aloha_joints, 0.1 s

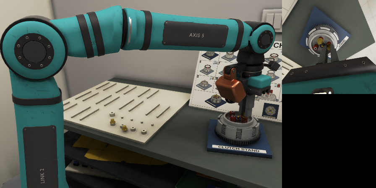R joints 52 2 96 0 81 167, 443 -489 968, -1 0 -100, -63 -78 0, 11. Camera -292 -443 1312, 86 35 -37, 35 -94 -6
[0.907, 0.042, 1.681, -0.004, 1.421, 2.919, 0.10]

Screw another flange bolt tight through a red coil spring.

[0.907, 0.043, 1.680, -0.005, 1.422, 2.918, 0.23]
